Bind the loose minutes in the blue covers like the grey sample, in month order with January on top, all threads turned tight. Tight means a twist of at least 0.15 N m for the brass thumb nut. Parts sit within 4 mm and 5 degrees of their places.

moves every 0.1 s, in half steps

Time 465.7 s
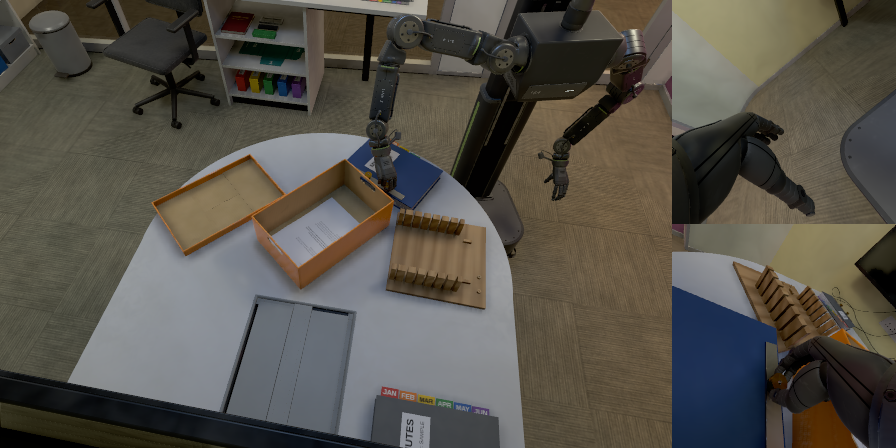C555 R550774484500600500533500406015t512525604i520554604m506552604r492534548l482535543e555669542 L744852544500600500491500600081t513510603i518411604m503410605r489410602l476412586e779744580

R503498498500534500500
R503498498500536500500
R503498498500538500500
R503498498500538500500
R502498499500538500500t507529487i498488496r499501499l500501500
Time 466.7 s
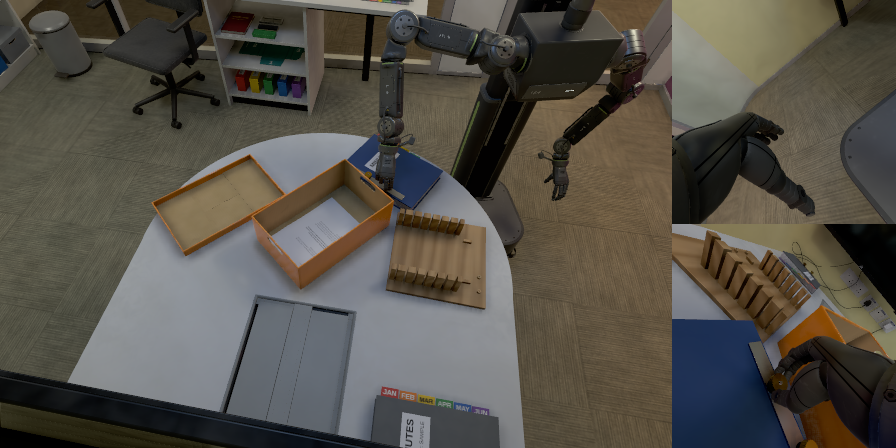C555 R550774484500600500489500401014t509526604i520553605m506553604r491536547l481536543e555675555 L744852544500600500491500600081t513510603i518411604m503410605r489410602l476412586e779744580

R500498497500514500500
R500498497500514500500t510529486
R502498499500514500500
R500498497500520500500
R502498499500526500500
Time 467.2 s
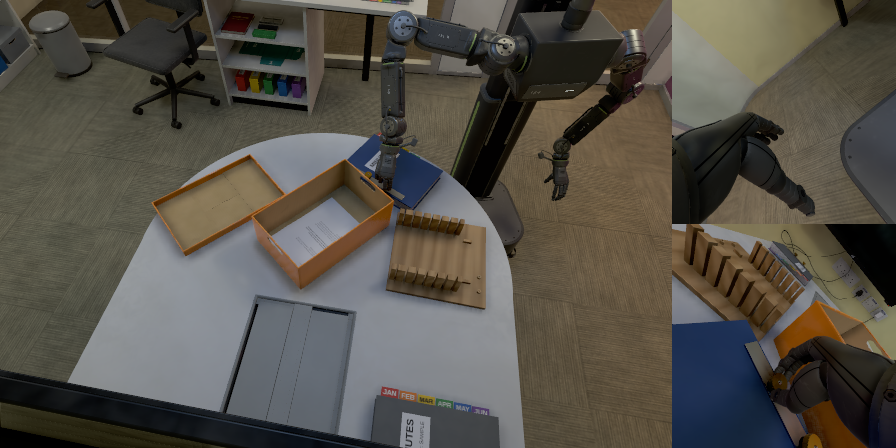C555 R550774484500600500479500402014t511526604i520553605m506553604r491536547l481536543e556677558 L744852544500600500491500600081t513510603i518411604m503410605r489410602l476412586e779744580

R500498497500526500500
R500498497500522500500
R502498496500518500500
R502498496500514500500
R500498497500514500500
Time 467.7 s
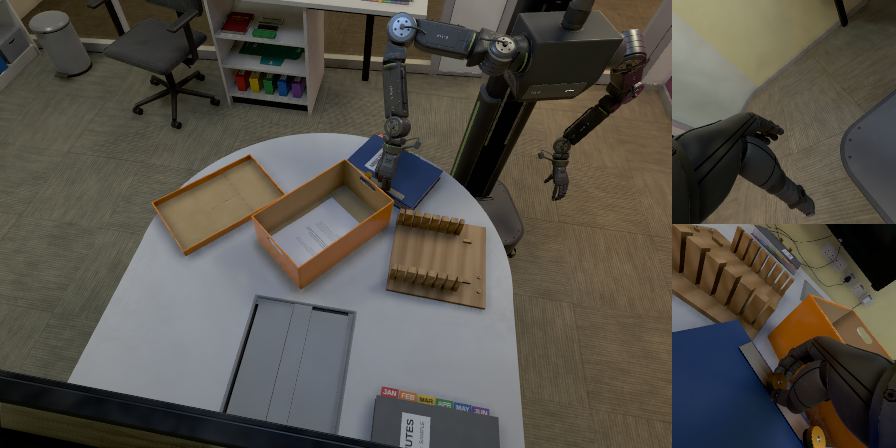C555 R550774484500600500466500406014t511526604i520553605m506553604r491536547l481536543e556680561 L744852544500600500491500600081t513510603i518411604m503410605r489410602l476412586e779744580

R500498497500512500500t510530486m498488494
R500498497500514500500
R500498497500514500500
R502498496500514500500i498487495m500490496
R502498496500512500500
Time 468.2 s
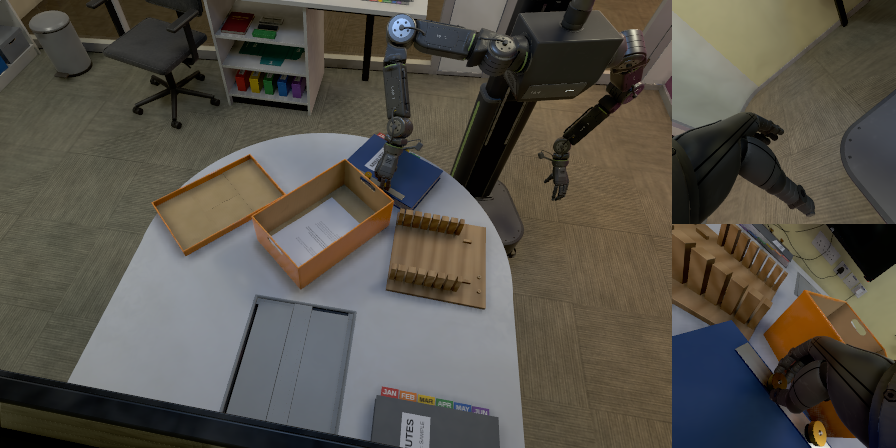C555 R550774484500600500458500409014t512526604i521553605m504551604r491536547l481536543e556682562 L744852544500600500491500600081t513510603i518411604m503410605r489410602l476412586e779744580

R502496496498512501500
R502498496498514501500
R502498496500520500500
R502498496500528500500
R500498497500534500500t509529487m500491496
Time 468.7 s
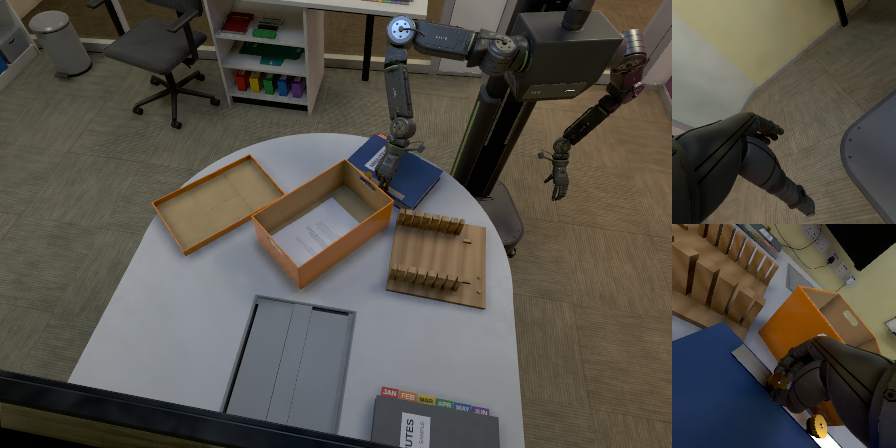C555 R550774484500600500447500415014t512526604i521553605m504551604r491536547l481536543e556684563 L744852544500600500491500600081t513510603i518411604m503410605r489410602l476412586e779744580

R500498497500538500500
R500498497500538500500
R500498497500538500500
R502498496500538500500
R500498497500538500500
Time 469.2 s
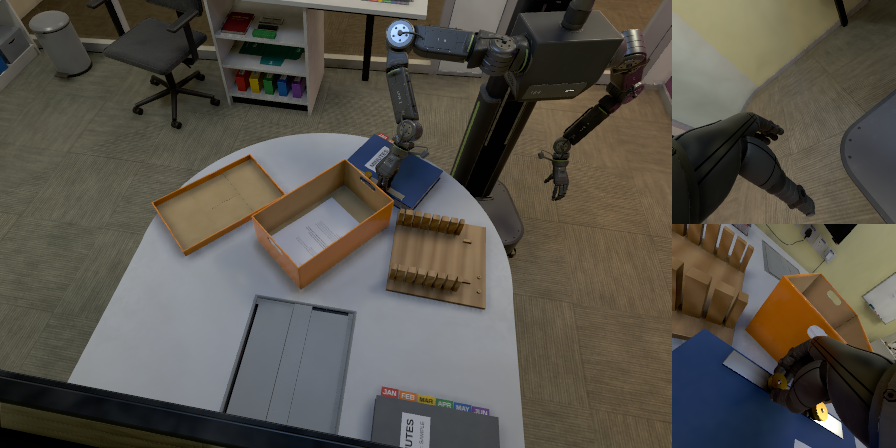C555 R550774484500600500428500430014t511526604i521553605m504552604r491536547l481536543e556686561 L744852544500600500491500600081t513510603i518411604m503410605r489410602l476412586e779744580

R500498497500532500500
R500498497500524500500
R500498497500518500500t511528487
R500498497500516500500
R500498497498514501500
